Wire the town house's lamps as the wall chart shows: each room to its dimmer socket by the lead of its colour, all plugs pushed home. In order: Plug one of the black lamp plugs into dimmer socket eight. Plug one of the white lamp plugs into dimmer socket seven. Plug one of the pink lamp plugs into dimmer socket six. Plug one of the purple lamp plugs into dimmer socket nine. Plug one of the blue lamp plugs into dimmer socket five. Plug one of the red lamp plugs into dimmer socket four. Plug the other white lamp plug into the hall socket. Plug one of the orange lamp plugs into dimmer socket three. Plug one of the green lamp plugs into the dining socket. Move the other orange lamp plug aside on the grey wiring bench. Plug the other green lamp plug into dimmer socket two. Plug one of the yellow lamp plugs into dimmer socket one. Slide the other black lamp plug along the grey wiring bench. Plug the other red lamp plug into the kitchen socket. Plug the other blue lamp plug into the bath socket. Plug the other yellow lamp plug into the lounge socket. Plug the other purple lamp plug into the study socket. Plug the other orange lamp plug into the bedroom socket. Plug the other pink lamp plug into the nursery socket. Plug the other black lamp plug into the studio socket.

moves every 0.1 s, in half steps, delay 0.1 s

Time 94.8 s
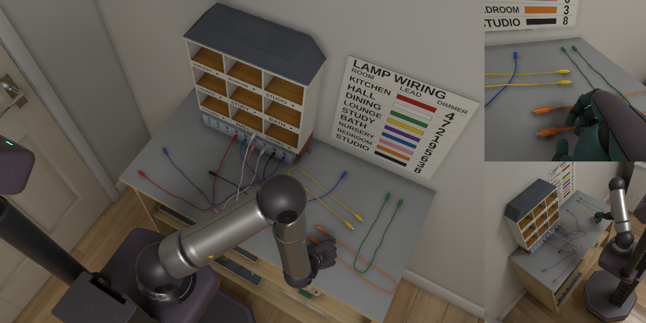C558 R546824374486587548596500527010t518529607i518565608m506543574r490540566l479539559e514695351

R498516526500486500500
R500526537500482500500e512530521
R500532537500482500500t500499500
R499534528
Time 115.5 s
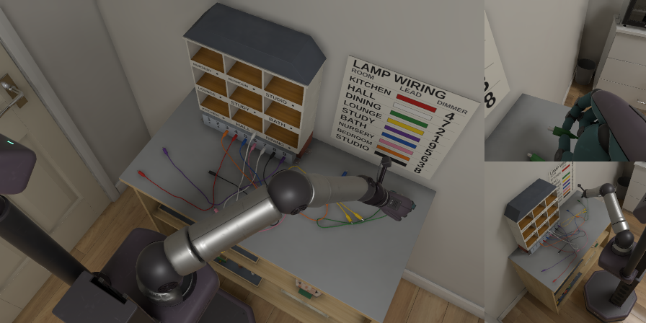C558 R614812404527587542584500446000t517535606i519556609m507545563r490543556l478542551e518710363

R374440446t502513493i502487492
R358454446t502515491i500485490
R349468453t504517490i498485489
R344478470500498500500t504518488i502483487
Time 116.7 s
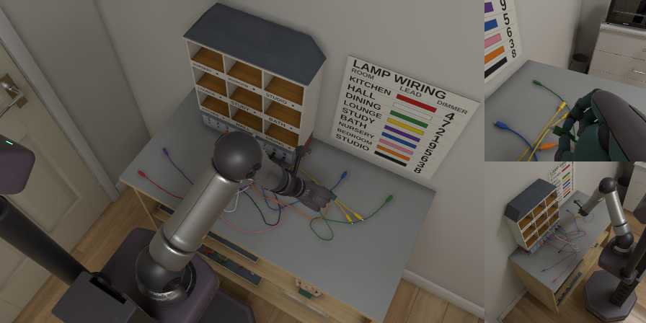C558 R551802411527586542585500447000t517535606i518556609m507545563r490543556l478542551e492680369

R382530604
R386530604
R406530607
R432528604
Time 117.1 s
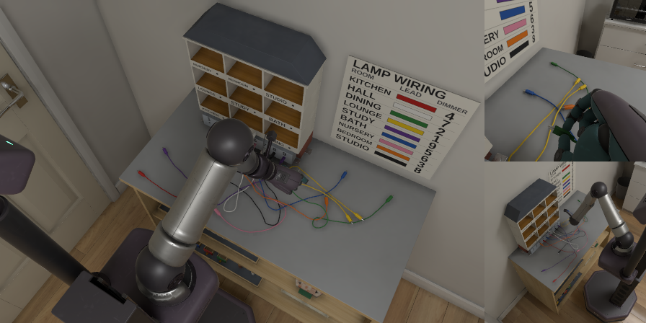C558 R531808429527586543585500448000t517535606i518556609m507545562r490543555l478542550e488686381

R469524593501498502500
R500518575
R513510548
hold
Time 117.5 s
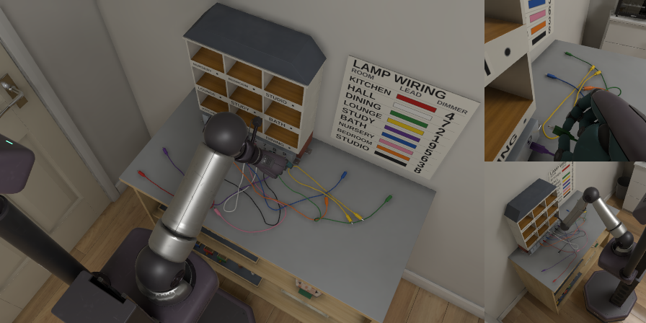C558 R524813446526587543585500448000t517535606i519556609m507545562r490543555l478542550e486695391

hold
hold
hold
hold
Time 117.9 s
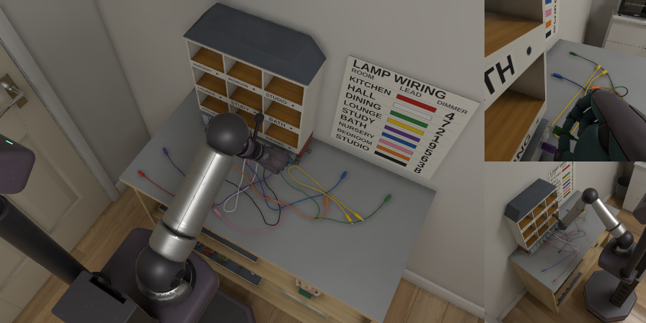C558 R524813448526587543586500448000t517535606i519556609m507545562r490543555l478542550e486695392

hold
R503498496
hold
hold
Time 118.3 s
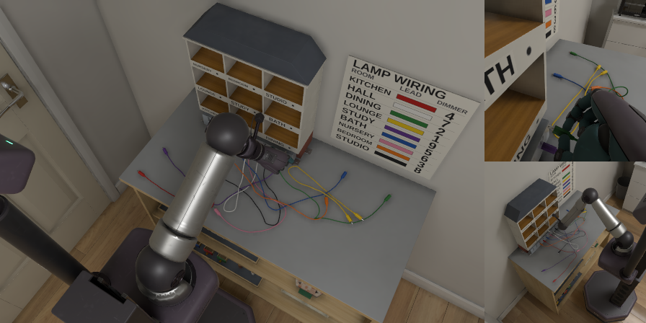C558 R524813448526587543586500448000t517535606i519556609m507545562r490543555l478542550e486695392

hold
R501500497
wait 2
R507500505500498500500
R514500513500494500500
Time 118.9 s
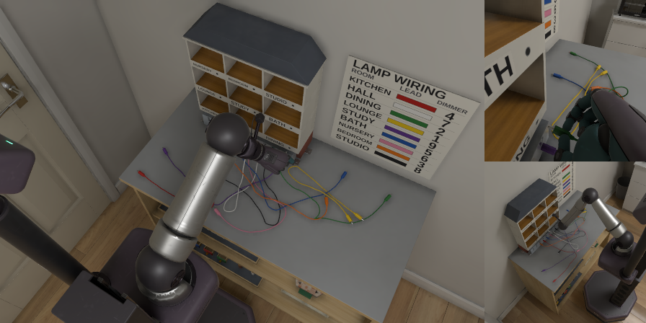C558 R525813448526587543586500448000t517535606i519556609m507545562r490543555l478542550e486695392

R517502518
R513500516
R509500513
R508498510
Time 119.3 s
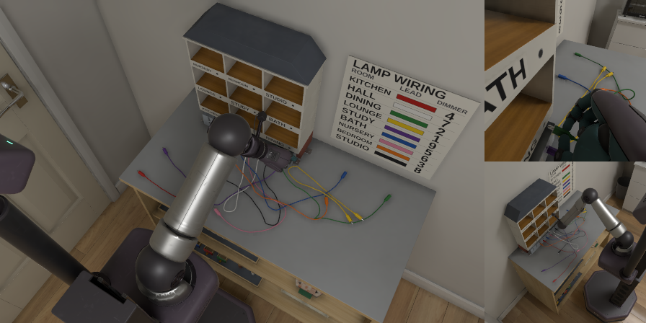C558 R527813451525587543587500451000t517535606i519556609m507545562r490543555l478542550e487697392

Rt500509495m500500501l501500501
hold
hold
R500498500
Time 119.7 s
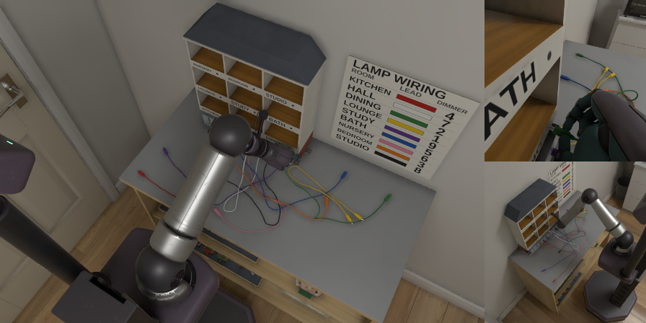C558 R528813452525587543587500451000t517535606i519556609m507545563r490543555l478542551e487697392

hold
hold
R498492501
R499488503
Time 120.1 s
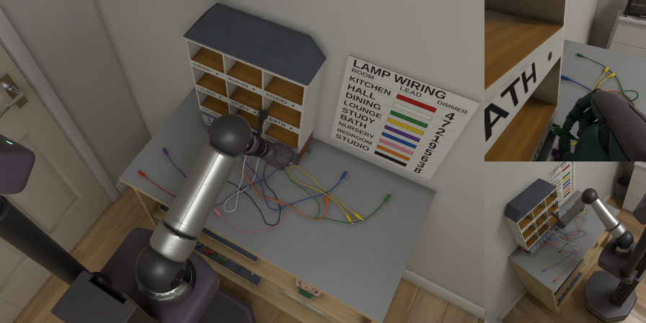C558 R528813452525587543587500451000t517535606i519556609m507545563r490543555l478542551e487697392

R501486506t501510495i502489493
R503490510t502512494i503487491
R504494511t502514492i502485489
R503496514t503516491i502483488
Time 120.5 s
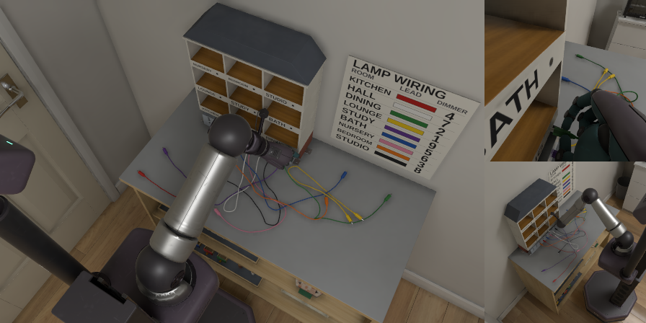C558 R528812453525587543587500450000t516535606i519556609m507545563r490543555l478542551e487697392

R506498515t504518490i504481486
R506496515t504519489i504480485
hold
R502496508
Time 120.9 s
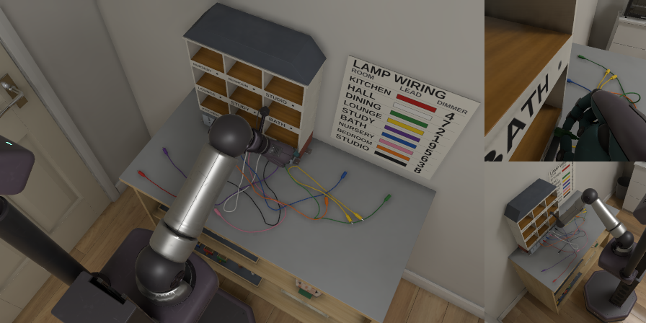C558 R529812454525587543587500450000t515535606i518556609m507545563r490543555l478542551e488697392

hold
hold
R500496504t502510495i502489493
R498496501t501500500i500499500
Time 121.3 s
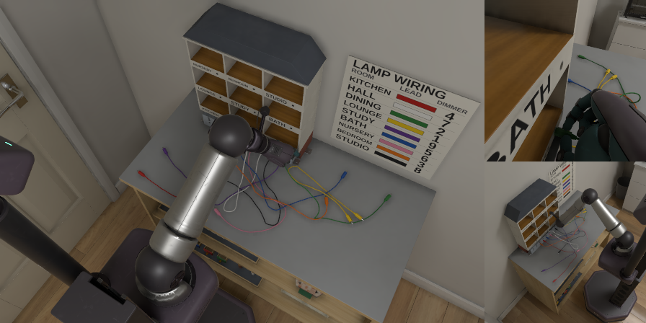C558 R529812454525587543587500450000t515535606i518556609m507545563r490543555l478542551e488698392

Rt500498500i500502500
R496494497t500495501i500504500
R492480486t500492501i499509499m500499503r500499502l500499501
R485462472t501495500i499509498m500499507r501496504l500500503
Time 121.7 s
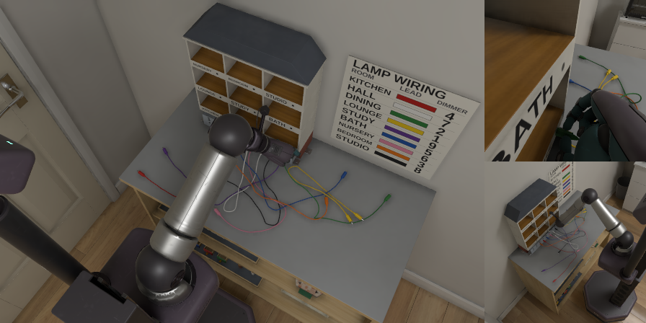C558 R529811455525587544587500451005t515532606i518559609m507545563r490543556l478542551e487696392

R476446452t502499500i499504499m500498507r500499505l500499503
R474446432500496500500m500500506r500499503l501498506
R503460407500488500500m500500504r500501505
R544480389499480498500t501500500i500499500m500500503l500500503
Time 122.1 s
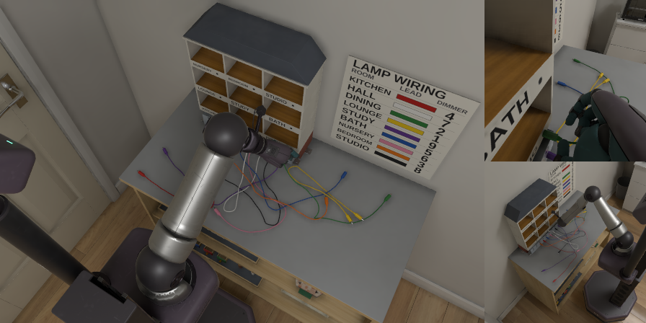C558 R525803447524586544588500452010t517529607i517565608m507543571r490541561l478540556e485686384

R582500375500472500500l500500502e536464421
R598512375500468500500r500500502e554478415
R604518374498466501500e570492407
R601524378498466501500r500499501
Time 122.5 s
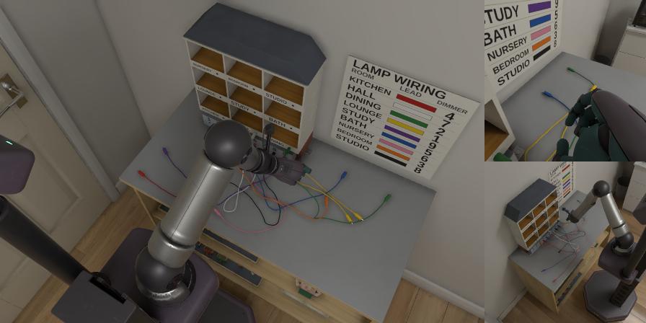C558 R538803427518586547594499466010t517529607i517565608m507543573r490541565l478540559e492681371

R594538393500468500500m500501501r500499501
R581552412500472500500
R564562437500478500500
R546562459500484500500
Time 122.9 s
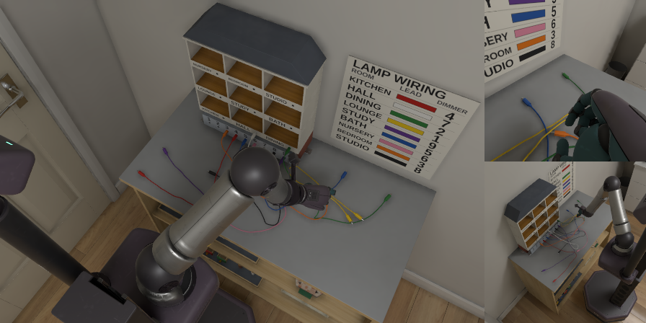C558 R553810410509587549599500483010t517529607i517565608m507544574r490540566l478540559e506687356

R527544478
R510522490502496499500
hold
hold
